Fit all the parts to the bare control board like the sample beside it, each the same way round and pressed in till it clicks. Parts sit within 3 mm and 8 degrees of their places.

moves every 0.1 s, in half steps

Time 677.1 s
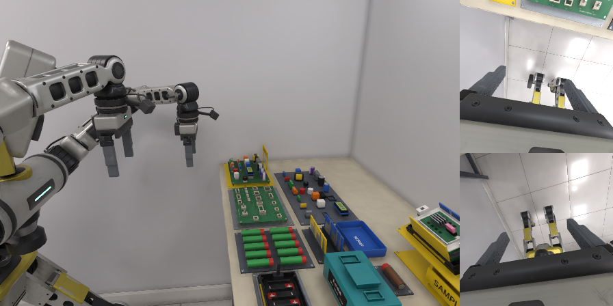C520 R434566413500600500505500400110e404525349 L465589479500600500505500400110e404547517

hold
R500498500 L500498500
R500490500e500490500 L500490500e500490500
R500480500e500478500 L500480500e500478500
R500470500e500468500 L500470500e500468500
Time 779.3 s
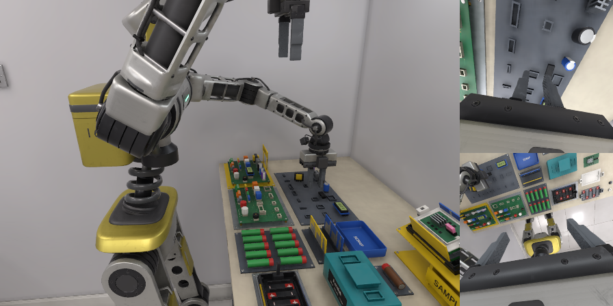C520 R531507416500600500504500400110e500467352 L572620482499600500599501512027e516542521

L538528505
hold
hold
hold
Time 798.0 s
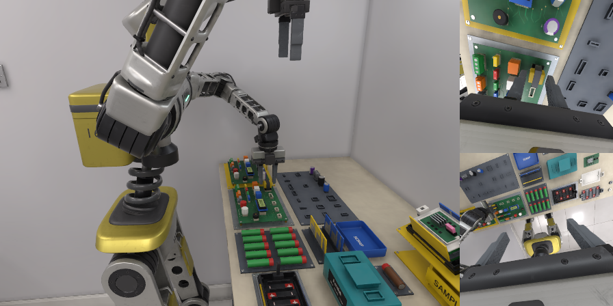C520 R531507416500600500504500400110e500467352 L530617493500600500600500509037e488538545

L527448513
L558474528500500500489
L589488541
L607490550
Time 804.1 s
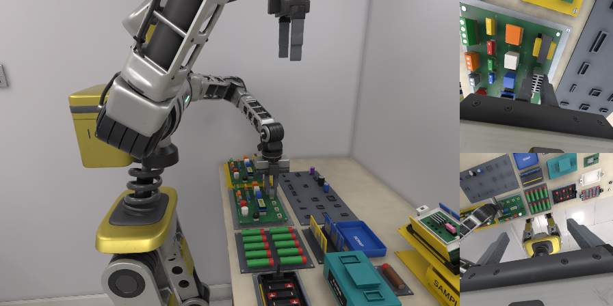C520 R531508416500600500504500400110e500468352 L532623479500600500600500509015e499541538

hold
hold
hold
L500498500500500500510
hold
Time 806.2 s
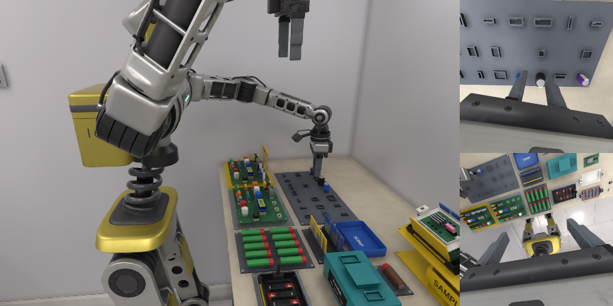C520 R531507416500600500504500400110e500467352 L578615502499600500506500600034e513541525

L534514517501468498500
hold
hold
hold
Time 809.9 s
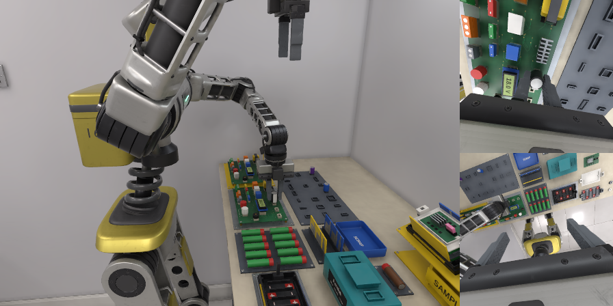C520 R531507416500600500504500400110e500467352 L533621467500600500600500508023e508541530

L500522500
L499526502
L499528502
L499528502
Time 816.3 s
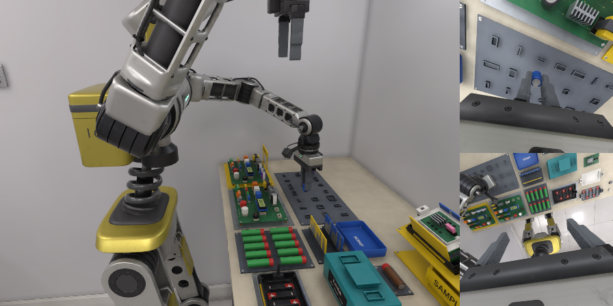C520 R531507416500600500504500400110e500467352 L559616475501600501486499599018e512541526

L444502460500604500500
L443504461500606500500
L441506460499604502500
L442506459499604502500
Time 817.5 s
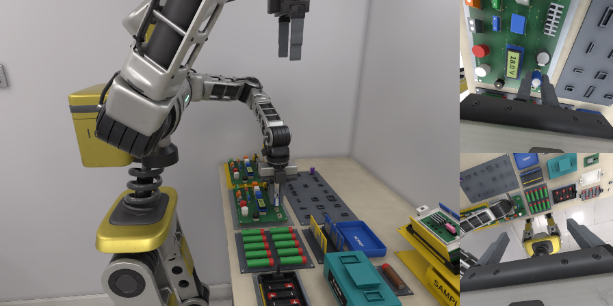C520 R531507416500600500504500400110e500467352 L533619457500600500600500508018e515540523

L502508501
L504516502
L503520499
L500520500
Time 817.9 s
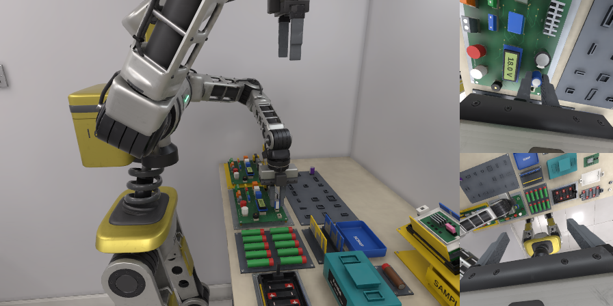C520 R531507416500600500504500400110e500467352 L534621457500600500600500508018e515542522

L500524500
L499530502
L501528503
L501530503
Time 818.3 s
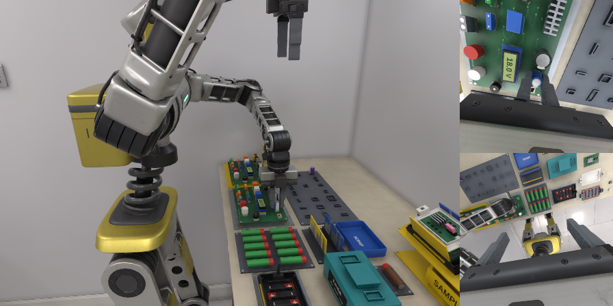C520 R530507416500600500504500400110e500467352 L534622457500600500600500508018e515542522

hold
hold
L499514502
L499500502
L500496500
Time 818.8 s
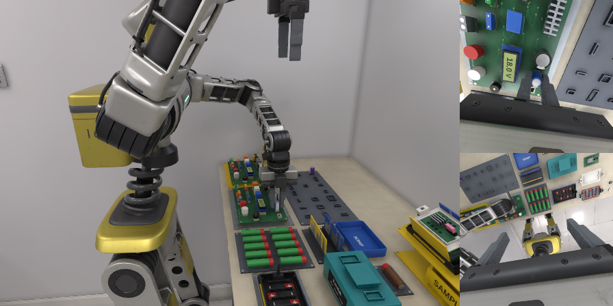C520 R531508416500600500504500400110e500467352 L534622457500600500600500508018e515543522

hold
L500496500
hold
L500496500500500500510
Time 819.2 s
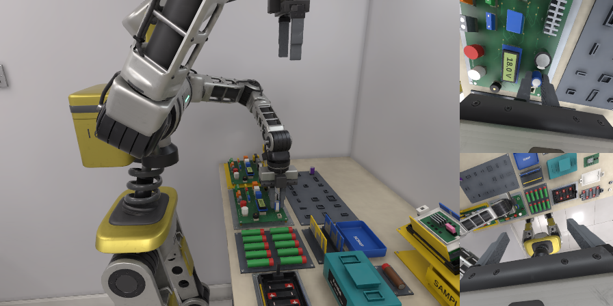C520 R531507416500600500504500400110e500467352 L534622457500600500600500508018e515543522

L500498500500500500506
L500500500500500500508
hold
L500498500
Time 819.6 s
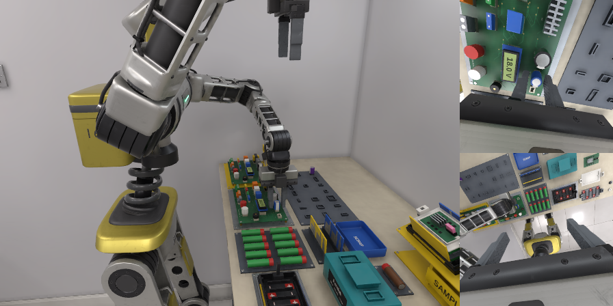C520 R531507416500600500504500400110e500467352 L534622457500600500600500508029e515542522

L500468500
L502442505500498500500
L515450525500484500500
L530476548500470500500
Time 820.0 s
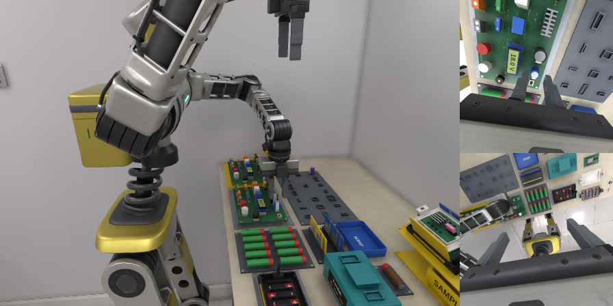C520 R531507416500600500504500400110e500467352 L535614459500600500599500513029e514538525

L546490571500456500500
L556494587500446500500e466482539
L560494596500442500500e465486536
L562494597500440500500e467492531
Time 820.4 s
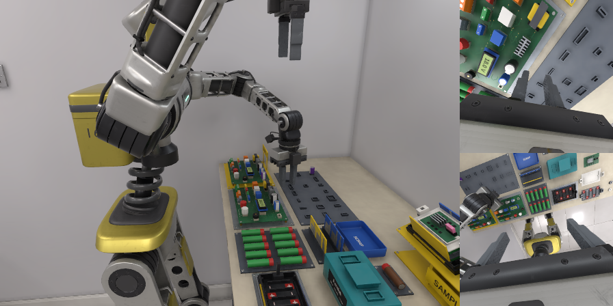C520 R531507416500600500504500400110e500467352 L544612474500600500590500543029e506535533

L560496596500440500500e476494522
L560498596500440500500
L560500596500442500500
L561502594501442498500
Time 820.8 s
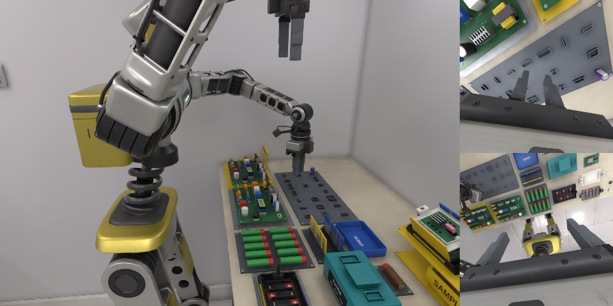C520 R531507416500600500504500400110e500467352 L559611497500600499558501581029e502535536

L561504594503442499500
L561506594502442501500
L560510596500440500500
L559514593501442498500
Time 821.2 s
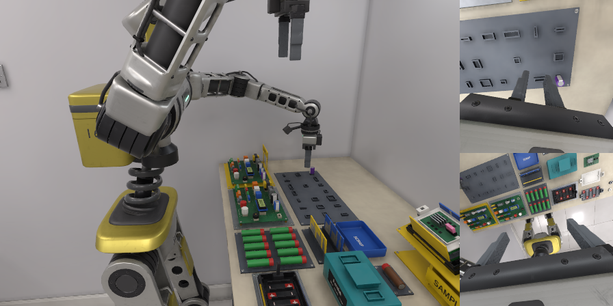C520 R531507416500600500504500400110e500467352 L571612515500600500523500597029e505537534

L548526575501454498500
L535534552501468498500
L519524529503482499500
hold
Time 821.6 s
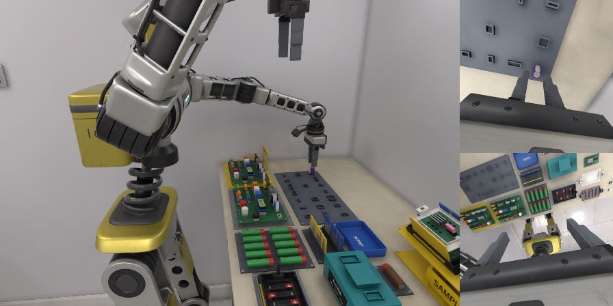C520 R531507416500600500504500400110e500467352 L580618530500600500491500600029e511541527

L500502500500500500500
hold
hold
L501518498
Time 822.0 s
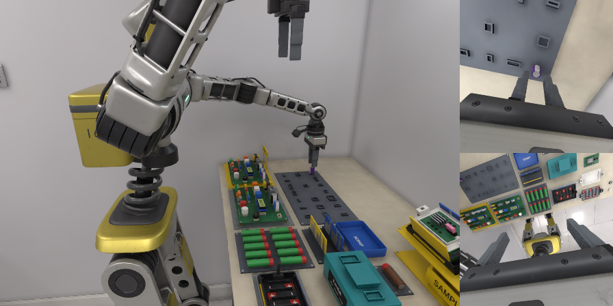C520 R531507416500600500504500400110e500467352 L580618530500600500491500600029e511542527

L500534500502502501500
L500536500
L500526500
L500514500
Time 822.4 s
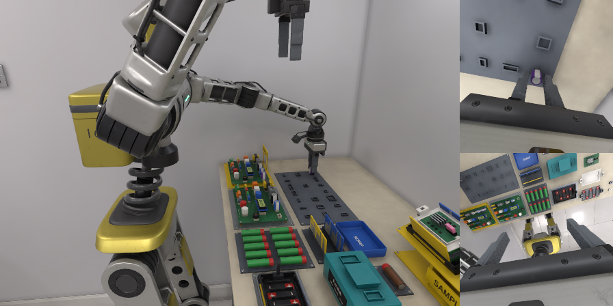C520 R531507416500600500504500400110e500467352 L580625530500600500492500600029e512545524

L500506500500500500472
L501502498
hold
hold
L500496500
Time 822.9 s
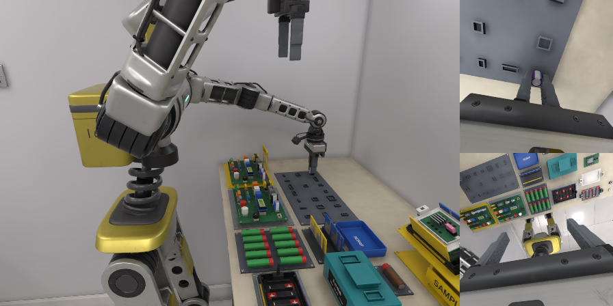C520 R531507416500600500504500400110e500467352 L580625529500600500492500600018e513545524

L500476500
L497450496500498500500
L486432473500484500500
L469428445500470500500
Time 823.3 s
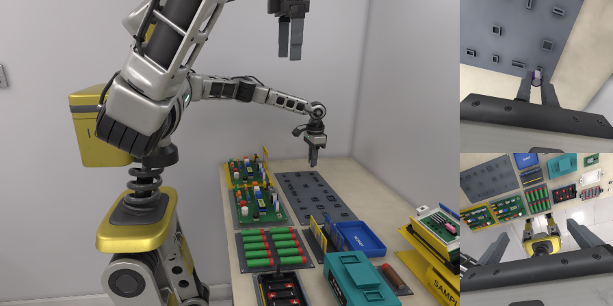C520 R531507416500600500504500400110e500467352 L578614525500600501484499599018e510540529

L454450420500456500500
L443476401498446499500e473476529
L440492393497440501500e483484516
L440496391499440502500
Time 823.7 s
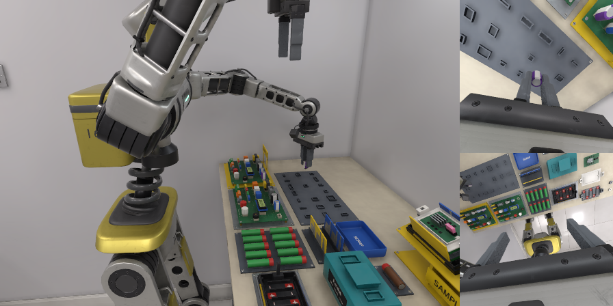C520 R531507416500600500504500400110e500467352 L566609505501600501448500585018e504534535

L440498391499440502500
L440498391500440500500
L440500391500438500500
L441504392497438501500
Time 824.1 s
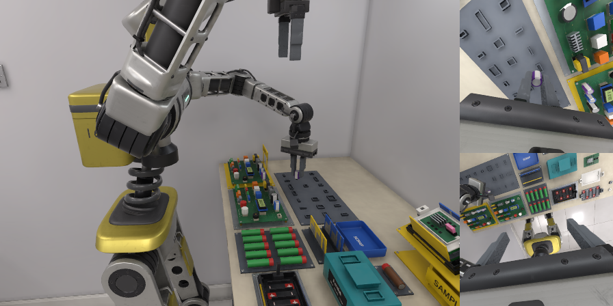C520 R531507416500600500504500400110e500467352 L553609482501600501416500555018e506535534

L441506393497440501500
L441506393499440502500e537512460
L439508393500438500500e541514451
L442510399500442500500e543516443
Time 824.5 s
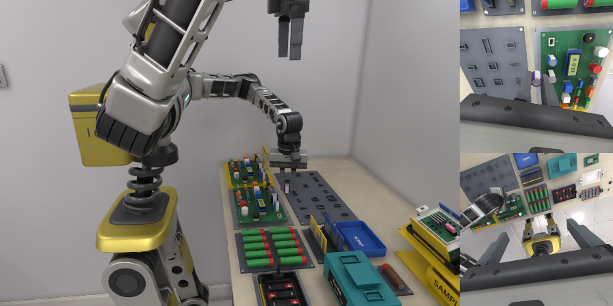C520 R531507416500600500504500400110e500467352 L540610459501600501401500514018e513538525

L459512429500458500500
L479512461499476502500
L489512477497486501500
L490514475498490499500e494554490
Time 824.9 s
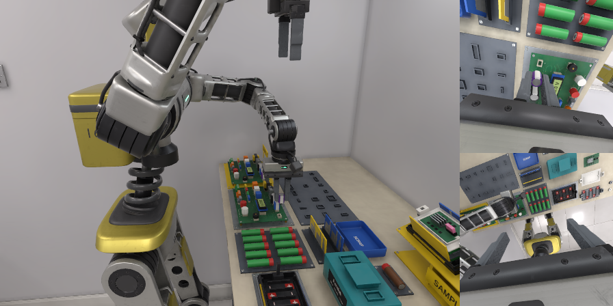C520 R531507416500600500504500400110e500467352 L536613450500600500400500496018e518541518

L488516479500490500500e472608489
L493526492500492500500e466602492
L499534502e478554496
L501524503e492518498
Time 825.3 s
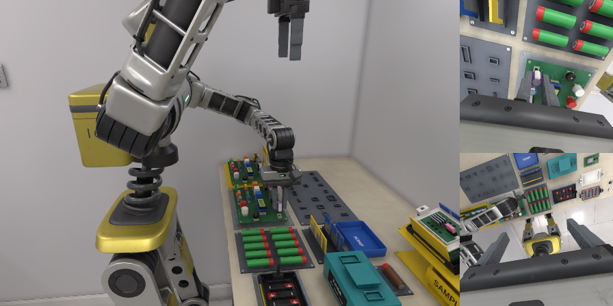C520 R531507416500600500504500400110e500467352 L534618448500600500400500492018e513558517

Le496506498
hold
hold
L501508498502498501500
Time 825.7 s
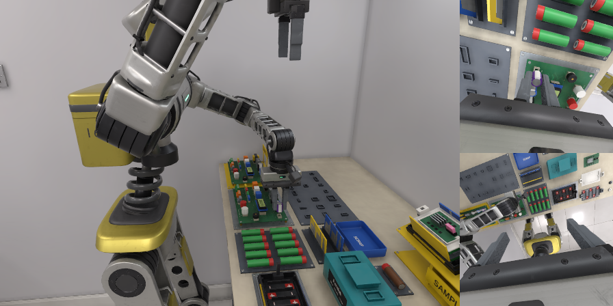C520 R531507416500600500504500400110e500467352 L534619448500600500400500492018e512559517

L501514498
L501518498
L500520500
L500524500
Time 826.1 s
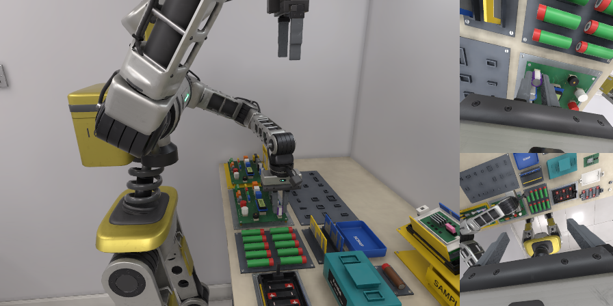C520 R531507416500600500504500400110e500467352 L534621448500600501400500491018e512560516

L499532502
L499534502
L499534502
hold
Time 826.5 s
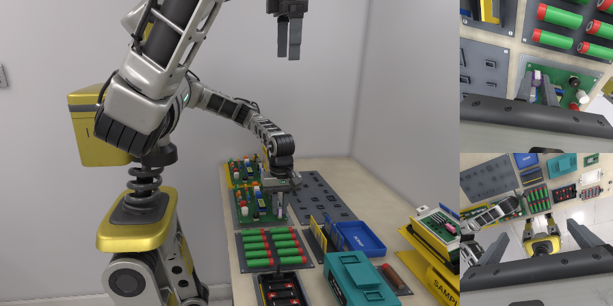C520 R530507416500600500504500400110e500467352 L534622448500600500400500491018e512561516

hold
hold
L497514501
L497500501
L497496501
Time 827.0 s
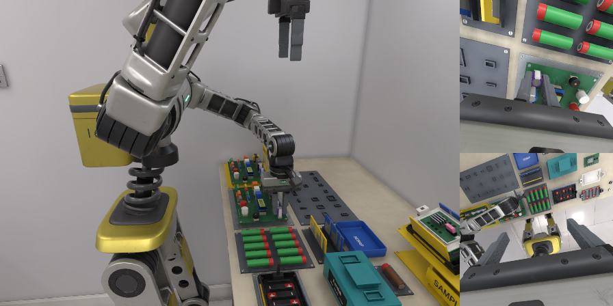C520 R531508416500600500504500400110e500467352 L534622448500600500400500491018e512561516

hold
hold
hold
L497498501500500500510
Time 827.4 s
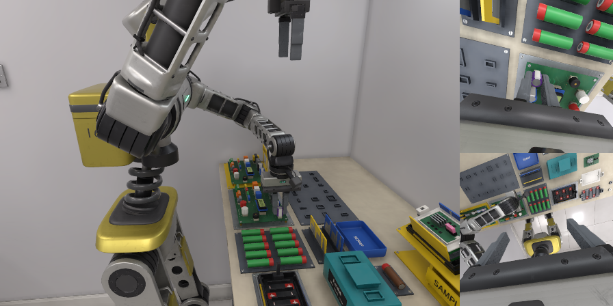C520 R531507416500600500504500400110e500467352 L534622448500600500400500491024e512561516

L497500501
hold
L501496498
L499468497
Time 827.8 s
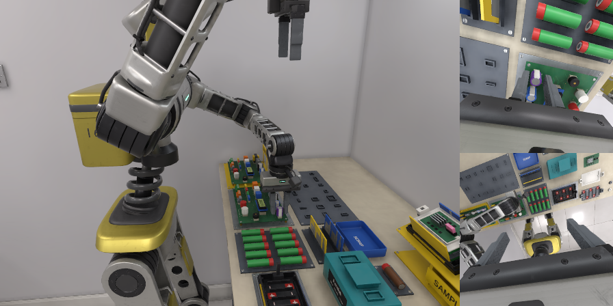C520 R531507416500600500504500400110e500467352 L534621448500600501400500491028e512561516

L501436498500500500508
L513414502
L525406503500500500512e522452500
L539406503
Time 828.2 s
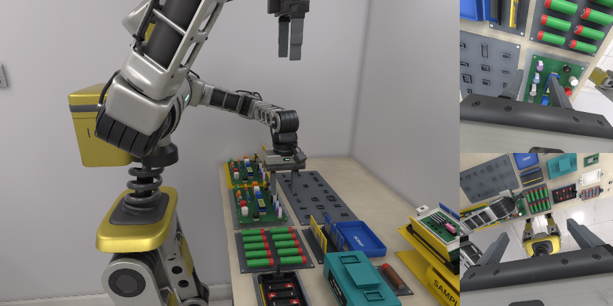C520 R531507416500600500504500400110e500467352 L538603448501600500400501491048e515554517

L547414505500500500506
L545434504
L537456502
L521478502
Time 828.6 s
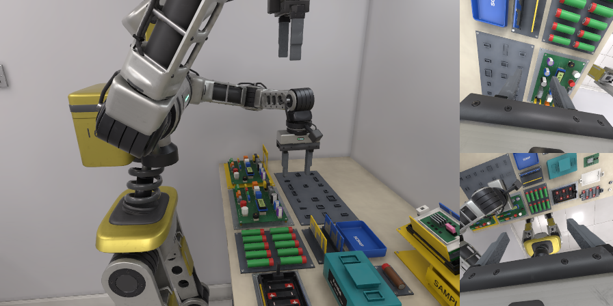C520 R531507416500600500504500400110e500467352 L546591449500600500400500491054e519546515

hold
hold
hold
hold
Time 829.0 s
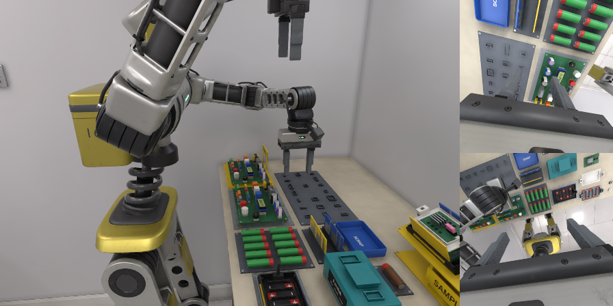C520 R531507416500600500504500400110e500467352 L547590449501600500400501491054e519545515

hold
L500502500
hold
hold
